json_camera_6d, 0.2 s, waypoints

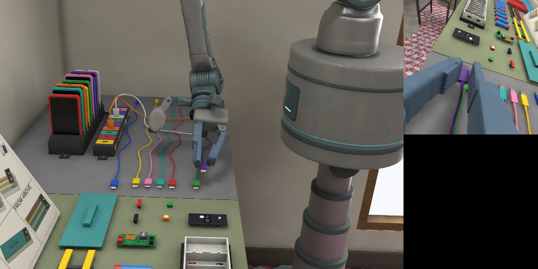R -3 60 1049, -5 79 -61, -99 -10 -5, 14. Base. Camera 539, 4 -91 -40
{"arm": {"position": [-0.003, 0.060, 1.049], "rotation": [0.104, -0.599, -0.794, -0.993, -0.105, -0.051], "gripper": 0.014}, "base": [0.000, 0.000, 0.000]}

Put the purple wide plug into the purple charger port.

{"arm": {"position": [-0.041, 0.034, 1.064], "rotation": [0.101, -0.340, -0.935, -0.993, -0.098, -0.072], "gripper": 0.008}, "base": [0.000, 0.000, 0.000]}
